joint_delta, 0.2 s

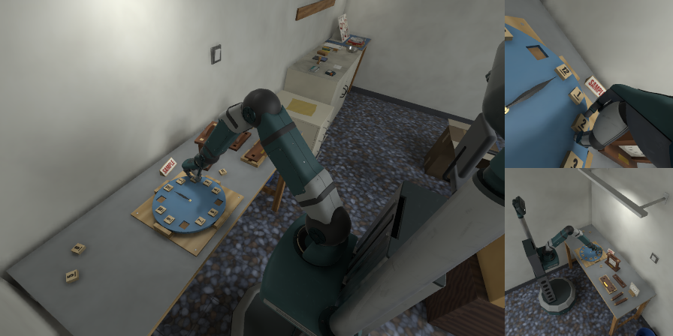R joints 10 45 104 -7 -17, 646 -102 56, 1 -18 -98, 100 5 0, 22, tips 15 21 124, 15 70 126, 6 45 63. Torso joints 650. Base. Camera 70 435 847, 34 -65 -68, -84 -54 9

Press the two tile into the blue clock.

R501488503514499503t500499500i500504500m500499506 B500500500
